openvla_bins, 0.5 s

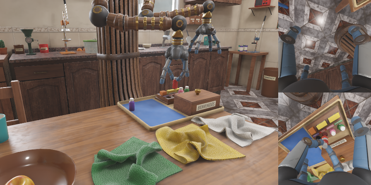R 201 -82 1066, 0 95 30, 69 22 -69, 14, tips 0 -17 178, 117 0 177, 0 17 178, -116 0 177. L 458 -298 1360, 0 95 31, -68 22 -70, 195, tips 0 110 179, 110 0 179, 0 -110 179, -110 0 179. Base. Camera 389, 0 -95 -30

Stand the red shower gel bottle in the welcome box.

128 151 135 128 128 128 1 128 128 128 128 128 128 128 128 128 128 128 128 128 128 128 128 128 128 255 128 128 128 128 128 128 128 128 128 128 128 128 128 128 128
